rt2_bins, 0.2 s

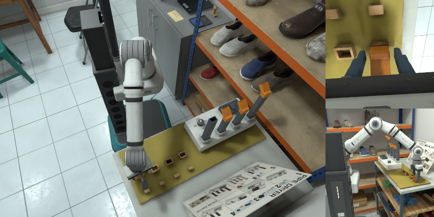R -80 -600 52, 0 0 -100, -98 -22 0, 54. Base. Camera -71 -888 1044, 15 51 -84, 97 -26 2

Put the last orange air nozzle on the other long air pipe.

0 128 128 128 128 128 128 223 128 128 128
